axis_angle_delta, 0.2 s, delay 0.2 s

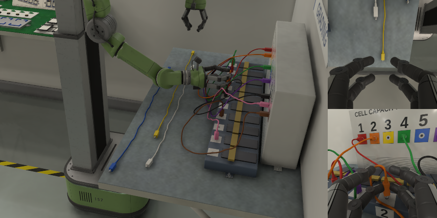R 560 -127 82, 96 30 1, 30 -95 -2, 23, tips 19 -19 147, 18 20 146, -18 18 148, -18 -3 144. L 369 188 152, 0 1 -100, -100 2 0, 28, tips 18 22 146, 18 -23 147, -18 -21 146, -18 21 146. Base. Camera 616 -1505 816, -18 81 -55, 97 23 2

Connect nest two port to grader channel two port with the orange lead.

right position: -0.3 -0.1 -0.4; rotation: -0.25 0.97 0.06 0.1; gripper: 2.2; thumb: 0.0 0.0 0.0; index: 0.0 0.0 0.0; middle: 0.0 -5.8 -4.7; ring: 0.0 4.4 -4.5
left position: 0.0 0.0 0.0; gripper: 2.8; thumb: 0.0 0.1 0.0; index: 0.0 0.0 0.0; middle: 0.0 0.0 0.0; ring: 0.0 0.0 0.0
base: 0.0 0.0 0.0
